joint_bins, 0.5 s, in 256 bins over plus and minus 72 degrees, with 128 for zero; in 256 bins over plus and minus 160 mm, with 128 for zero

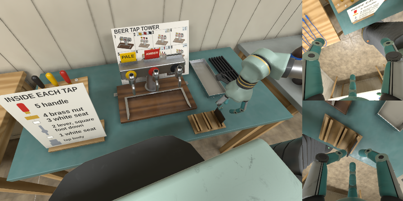R joints 98 91 -118 123 -127 88 -74, 301 -459 119, 0 1 -100, -14 -99 -1, 36, tips 0 -26 146, 23 13 147, -23 13 147. L joints -13 133 40 91 -96 135 -112, 364 366 562, 0 0 -100, 0 -100 0, 142, tips 0 82 147, 71 -41 147, -71 -41 147. Torso joints 385. Base. Head -21 54. Camera 92 -26 650, 55 -21 -81, -35 -94 0

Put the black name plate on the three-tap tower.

122 125 124 125 127 116 135 65 128 128 128 128 128 128 128 128 128 128 128 128 128 128 128 128 255 128 128 128 128 128 128 128 128 128 128 128 128 128 128 128
